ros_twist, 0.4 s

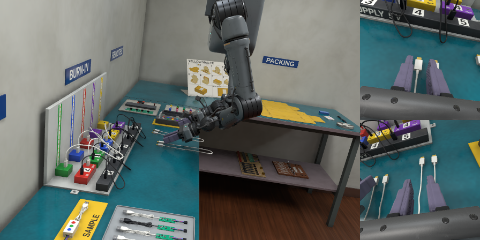R 155 -142 63, 86 12 -50, 7 -99 -12, 27. L 210 23 32, 87 0 -50, 1 -100 0, 27. Base. Camera 153 1532 605, 0 -95 -30, -99 -5 14

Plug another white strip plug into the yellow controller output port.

right_twist: {linear: {x: 0.000, y: 0.000, z: 0.000}, angular: {x: 0.00, y: 0.00, z: 0.00}}
right_gripper: {position: 0.027}
left_twist: {linear: {x: 0.033, y: 0.001, z: -0.051}, angular: {x: 0.00, y: 0.00, z: 0.00}}
left_gripper: {position: 0.027}
cmd_vel: {linear: {x: 0.000, y: 0.000}, angular: {z: 0.000}}
